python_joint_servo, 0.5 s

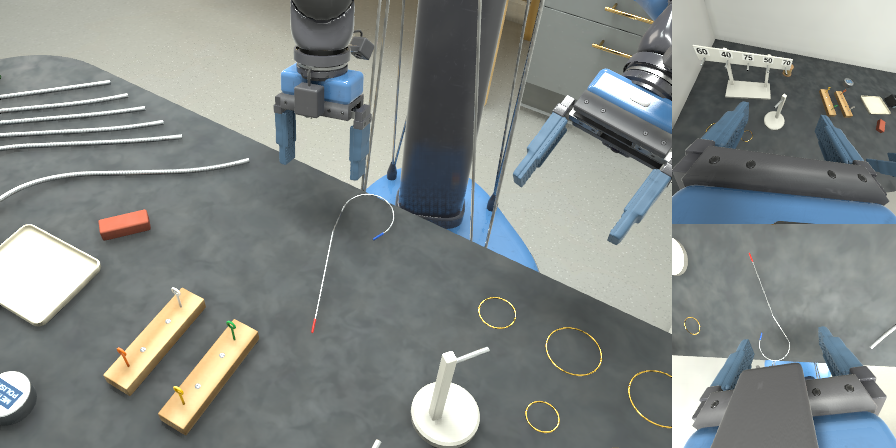R joints -7 -13 111 0 -81 23, 422 -175 130, 30 3 -95, -26 -96 -11, 94. L joints -1 0 107 35 -58 144, 587 100 273, 70 -50 -51, -54 -84 7, 94. Torso joints 831. Camera 1045 -53 734, -64 -11 -76, -16 99 0
right.servo_j([-0.122, -0.221, 1.938, -0.007, -1.407, 0.404])
right.gripper.move(0.094)
left.servo_j([-0.013, -0.006, 1.865, 0.615, -1.006, 2.521])
left.gripper.move(0.094)
torso.move(0.831)

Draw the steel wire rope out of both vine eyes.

right.servo_j([-0.121, -0.212, 1.940, -0.006, -1.420, 0.403])
